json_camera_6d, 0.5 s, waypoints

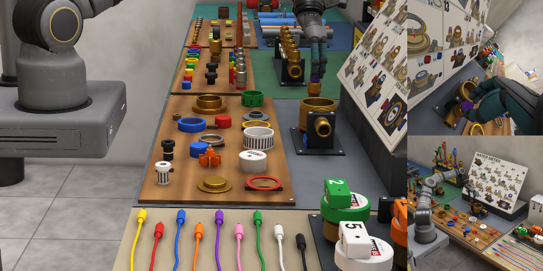R 224 -129 1350, 1 95 31, -4 31 -95, 21, tips 13 22 105, 20 56 106, 5 56 106. Base. Camera 1264, 0 -95 -32
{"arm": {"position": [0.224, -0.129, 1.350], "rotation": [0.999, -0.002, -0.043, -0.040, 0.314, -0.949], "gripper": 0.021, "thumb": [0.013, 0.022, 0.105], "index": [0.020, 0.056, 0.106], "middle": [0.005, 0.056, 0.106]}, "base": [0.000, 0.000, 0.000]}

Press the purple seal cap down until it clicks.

{"arm": {"position": [0.224, -0.133, 1.348], "rotation": [0.999, 0.014, -0.036, -0.039, 0.319, -0.947], "gripper": 0.000, "thumb": [0.013, 0.033, 0.105], "index": [0.020, 0.045, 0.106], "middle": [0.005, 0.044, 0.106]}, "base": [0.000, 0.000, 0.000]}
